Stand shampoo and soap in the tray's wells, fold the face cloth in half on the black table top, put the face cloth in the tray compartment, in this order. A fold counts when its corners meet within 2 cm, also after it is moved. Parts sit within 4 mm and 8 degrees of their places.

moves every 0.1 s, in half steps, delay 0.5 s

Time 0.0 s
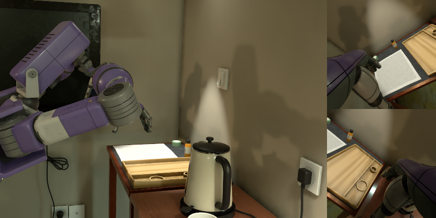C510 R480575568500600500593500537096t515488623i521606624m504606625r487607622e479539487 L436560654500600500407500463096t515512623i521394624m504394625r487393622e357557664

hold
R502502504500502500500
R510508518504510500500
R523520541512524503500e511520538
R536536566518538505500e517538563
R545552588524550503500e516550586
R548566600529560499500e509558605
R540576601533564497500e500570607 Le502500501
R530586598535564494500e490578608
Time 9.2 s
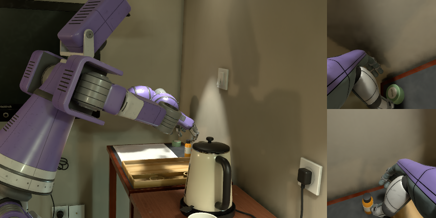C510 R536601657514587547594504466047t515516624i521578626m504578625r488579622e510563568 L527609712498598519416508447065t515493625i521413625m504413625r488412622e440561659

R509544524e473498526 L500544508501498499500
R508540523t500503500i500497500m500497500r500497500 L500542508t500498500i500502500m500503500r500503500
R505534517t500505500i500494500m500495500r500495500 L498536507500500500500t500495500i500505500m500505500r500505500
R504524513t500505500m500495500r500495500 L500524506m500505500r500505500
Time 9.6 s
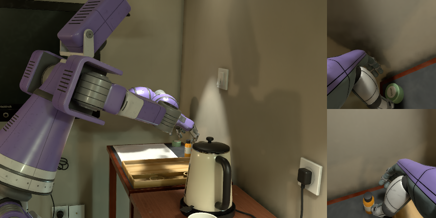C510 R537605659514587548594503466047t515516624i521578626m504578625r488579622e508562570 L528613713498598518416508447065t515493625i521413625m504413625r488412622e442562658

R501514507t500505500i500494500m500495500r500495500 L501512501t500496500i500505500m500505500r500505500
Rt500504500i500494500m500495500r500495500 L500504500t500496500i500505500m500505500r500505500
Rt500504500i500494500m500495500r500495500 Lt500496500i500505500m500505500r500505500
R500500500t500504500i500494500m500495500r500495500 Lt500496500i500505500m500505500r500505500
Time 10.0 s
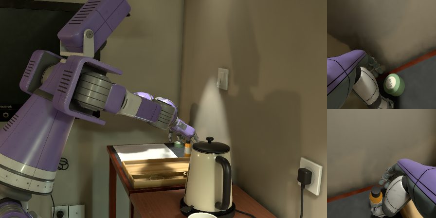C510 R538614664514587548594503466044t515517624i521576626m504577625r488577622e502562575 L527622715498598519416509446063t515492625i521414625m504415625r488414622e446563654

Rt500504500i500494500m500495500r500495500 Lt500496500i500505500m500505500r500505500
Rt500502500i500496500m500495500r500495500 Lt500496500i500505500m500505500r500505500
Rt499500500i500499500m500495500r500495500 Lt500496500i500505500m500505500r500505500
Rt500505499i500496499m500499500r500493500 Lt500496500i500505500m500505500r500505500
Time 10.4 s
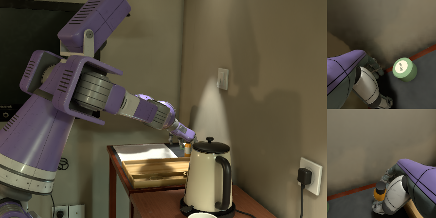C510 R539617665514587548594503466032t515523625i521568626m504570625r488571622e500562577 L527625715499598518416509446051t515487625i521421625m504421625r488420622e448563653

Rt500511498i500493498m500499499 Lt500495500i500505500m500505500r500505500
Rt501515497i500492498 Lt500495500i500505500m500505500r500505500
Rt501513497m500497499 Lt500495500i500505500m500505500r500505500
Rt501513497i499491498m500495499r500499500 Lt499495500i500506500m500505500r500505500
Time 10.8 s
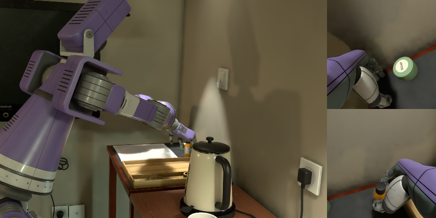C510 R539617665514587548594503466026t515524625i521564626m504565626r488564622e500562577 L527625715499598519416509446040t515482625i521427625m504427625r488426622e448563653

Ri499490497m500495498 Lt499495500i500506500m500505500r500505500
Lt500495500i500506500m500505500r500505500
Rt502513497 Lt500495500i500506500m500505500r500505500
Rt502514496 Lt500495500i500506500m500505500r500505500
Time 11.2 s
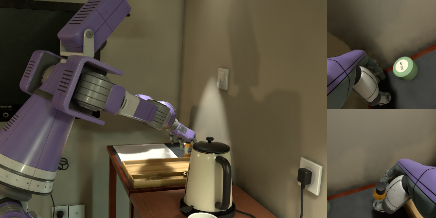C510 R539617665514587548594503466024t515526625i522564626m504566626r488558622e500562577 L527625715499598518416509446029t516477625i521433626m504433625r488433622e447563653

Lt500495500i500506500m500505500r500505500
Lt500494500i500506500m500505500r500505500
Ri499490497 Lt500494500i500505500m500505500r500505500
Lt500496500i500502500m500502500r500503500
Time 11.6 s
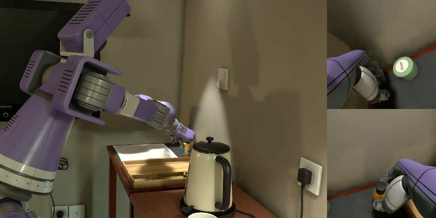C510 R539617665514587548594503466023t515526625i521564626m504565625r488558622e500562577 L527625715499598518416509446018t515472625i521439626m504439625r488438622e447563653

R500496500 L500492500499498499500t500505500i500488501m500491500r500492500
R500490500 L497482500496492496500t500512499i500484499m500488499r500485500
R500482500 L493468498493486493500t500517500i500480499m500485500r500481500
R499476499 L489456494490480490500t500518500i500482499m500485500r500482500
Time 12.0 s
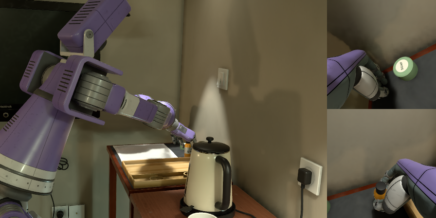C510 R539617665514587548594503466023t515526624i521564626m504565625r488558622e500562577 L527625715499598518416509446006t515466625i521446626m504445626r488444622e447563653

R497470497 L492456491489474488500t500518500i500482500m500484501r500482500
R496462496e520480495 L499464487488472487500t500515500i500486500m500484500r500487500
R497460489e529474486 L506476486488472487500m500487500r500491500
R498462474500502500500e537478475 L509484486488470487500
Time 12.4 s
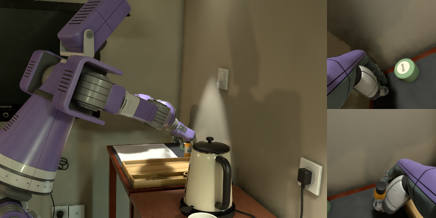C510 R539616665514587548594503466023t515526624i521564626m504565625r488558622e500562577 L527623715500599517418509444012t515467625i521440627m504440625r488439622e446563654

R497472462e542490465 L510490485488470487500
R497486453e539506457 L512494483488472487500i500499500
R500494453e532514458 L515494480486472486500
R499498459e526512464 L515494480488472487500
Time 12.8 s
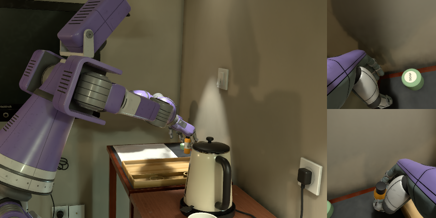C510 R538608664514587548594503466023t515526624i521564626m504565625r488558622e505558574 L526614713507599509432511428058t515490625i521416626m504419626r488416622e438564659

R498500466499502501500 L513496482488474487500
R498498472 L513498482489476488500
R499496479 L512498486492480491500
R500500486 L506498492494486494500
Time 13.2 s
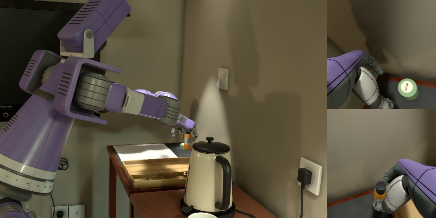C510 R537603656515587548594503465023t515526624i521564626m504565625r488558622e513558566 L529611709516599501451509413065t515493625i521414626m504413626r488413622e440566657

R500500492 L504498496496492496500
hold
hold
hold
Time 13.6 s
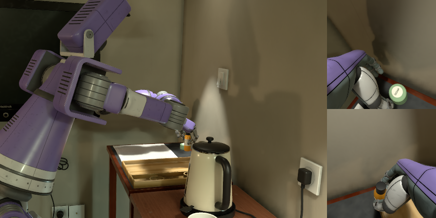C510 R537603649515587547593503464023t515526624i521564626m504565625r488558622e517559561 L532611705524597497468505406065t515493625i521414626m504413626r488413622e441567656

R499500501e504484502
Re510464504
Re511452506
Re510448507
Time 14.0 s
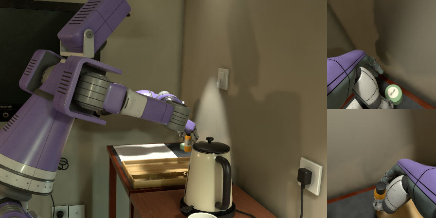C510 R537603647515587547593503464023t515526624i521564626m504565625r488558622e518560559 L533610704528596496474503403065t515493625i521414626m504413626r488413622e442567655

Re505446509
Re501454510
hold
L499502499
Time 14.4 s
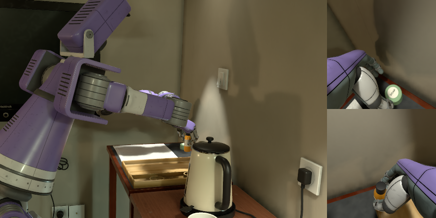C510 R537603647515587547593503464023t515526624i521564626m504565625r488558622e519553560 L533610704528596496474503403065t515493625i521414626m504413626r488413622e442567655

hold
L500500500
hold
R500500494 L503506500
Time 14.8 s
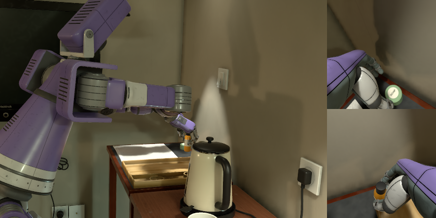C510 R537603647515587547593503464023t515526624i521564626m504565625r488558622e520545562 L533610704528596496474503403065t515493625i521414626m504413626r488413622e442567655

R499500479 L506522500
R499502459 L510538499500498500500
R498502438e529492453 L513550496
R497504419e534490437 L516550496t500496500i500503500m500505500r500504500
R496504409e536492424 L513544499503500500500i500504500
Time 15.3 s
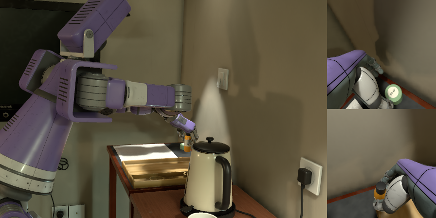C510 R537603647515587547593503464023t515526624i521564626m504565625r488558622e520545561 L533610704528596496474503403065t515493625i521414626m504413626r488413622e443567655

R496506404e531496420 L510532499t500496500m500505500r500505500
R496506404e527496419 Lt500496500i500504500m500505500r500505500
R496504404e521496418 L500502500t500496500i500505500m500505500r500505500
R495504405e516496418 Lt500496500m500505500r500505500
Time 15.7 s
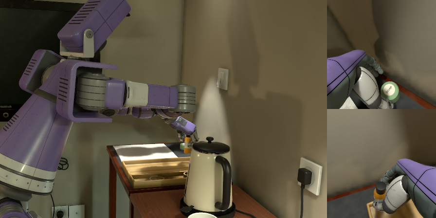C510 R537603637515587547593503464023t515526624i521564626m504565625r488558622e526543551 L535619703527596496475503403065t515493625i521414626m504413626r488413622e447568650

R498504408e510496421 Lt500496500i500505500m500505500r500505500
R497508419 Lt500496500i500505500m500506500r500505500
R499514435e500518436 Lt500496500i500506500m500506500r500506500
R498520463e495530463 Lt500501500i500506500m500500499r500506500
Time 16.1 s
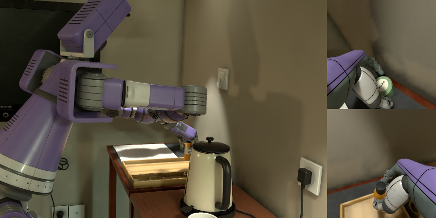C510 R536604616515587548593503464023t515526624i521564626m504565625r488558622e532543533 L537624703528596497475504403054t515488625i521419626m504420626r488420622e450568648

R499522484 Lt500498499i500502499m500501499r500505500
R500514497 Lt500492499i500503499m500502499
Lt501485498i500505499m500504499
Lt501485498i500507499m500504499
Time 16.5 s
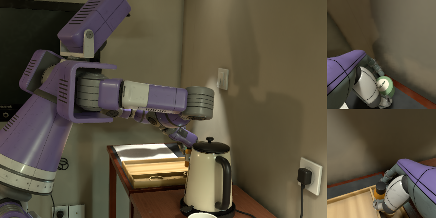C510 R535606597515587548593503464023t515526624i521564626m504565625r488558622e534544517 L537625703527596497475504403045t515485625i521425626m504426626r488426622e450568648

Li500508499m500505499r500501500
R500500500 Lm500506499
R501502501
R501506501
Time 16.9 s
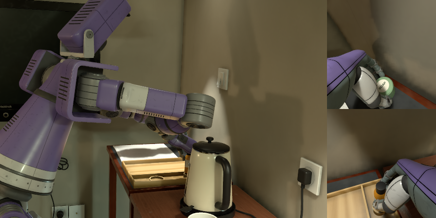C510 R535609594515587547593503464023t515526624i521564626m504565625r488558622e533547515 L537625703528596497475504403043t515484624i521426625m504427625r488431622e450568648

R501510501
R500510500
R500510500
R500512500e497518497
R500512500
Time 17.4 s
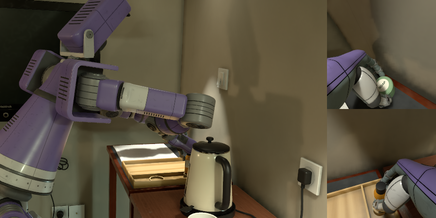C510 R535609594515587547593503464023t515526624i521564626m504565625r488558622e533547515 L537625703528596497475504403042t516483624i521426626m504427625r488432622e450568648

R499510499
R500510500
R500512500e496514498
R500508500e496514498
